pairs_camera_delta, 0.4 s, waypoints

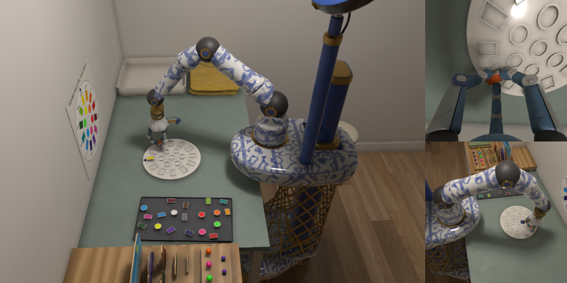R -244 1 1812, 0 74 67, -39 61 -69, 18, tips 0 -16 147, 13 9 146, -16 10 147. Base. Camera 1262, 0 -74 -67

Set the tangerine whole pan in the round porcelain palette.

position x=+2 y=+10 z=+8 rotation rx=+0.0 ry=-0.7 rz=-0.7 grip=-15 thumb thumb_x=+0 thumb_y=+5 thumb_z=-2 index index_x=-3 index_y=-2 index_z=-1 middle middle_x=+6 middle_y=-4 middle_z=-2 | base forward=+0 left=+0 turn_left=+0.0
